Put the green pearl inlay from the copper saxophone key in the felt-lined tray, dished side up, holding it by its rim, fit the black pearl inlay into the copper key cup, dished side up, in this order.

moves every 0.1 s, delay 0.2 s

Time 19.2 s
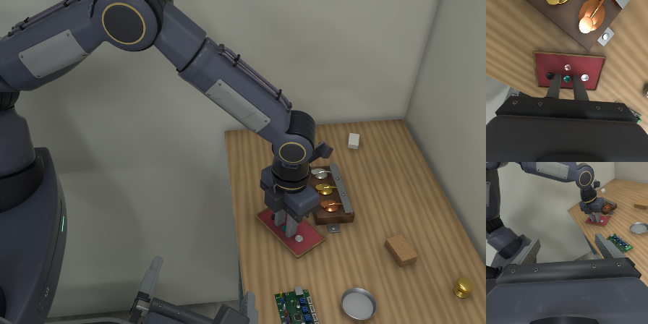C543 R487627333504534594591538483110e436546286 L521684400500600500558500419021e462575409

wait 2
L499497501
L498494502
L496492506
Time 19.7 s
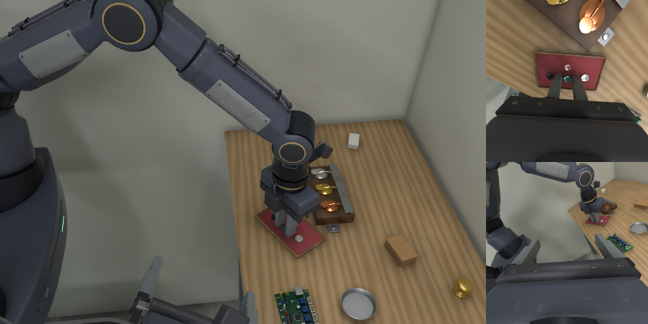C543 R487627333504534594591538483110e436546286 L521684400500600500558500419021e462575409

L493492511
L490495515
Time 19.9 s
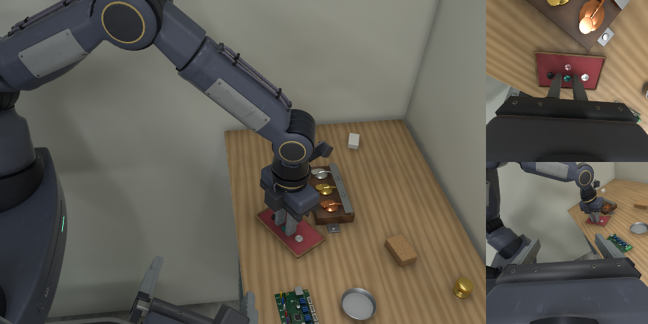C543 R487627333504534594591538483110e436546286 L521683400500600500558500419021e461573410

L489498515
L492500512
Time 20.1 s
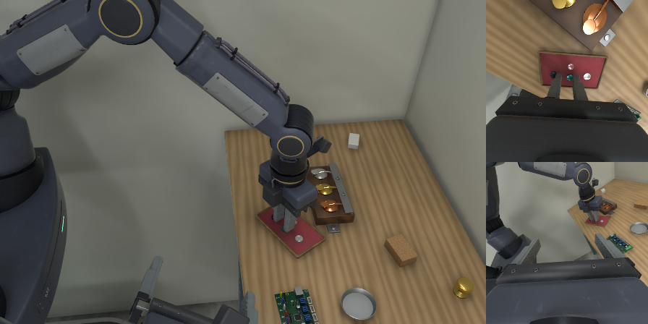C543 R487627333504534594591538483110e436546286 L519682403500600500558500419021e460571412

L495501508
L497501504
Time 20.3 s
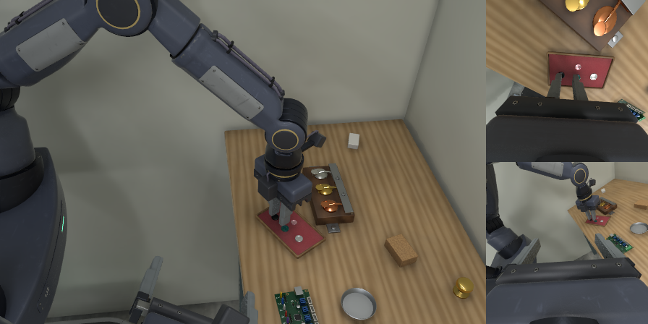C543 R487627333504534594591538483110e436546286 L518681405500600500558500419021e459570413

hold
hold
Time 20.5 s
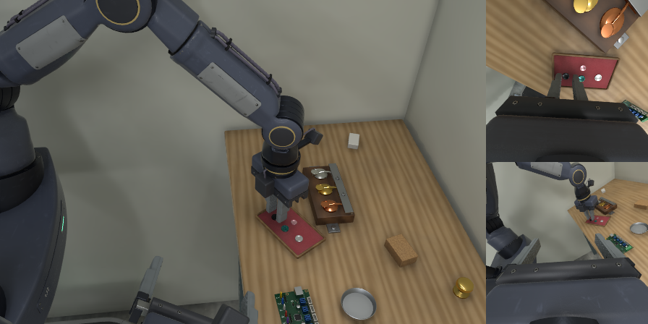C543 R487627333504534594591538483110e436546286 L517682407500600500558500419021e459570414

hold
hold
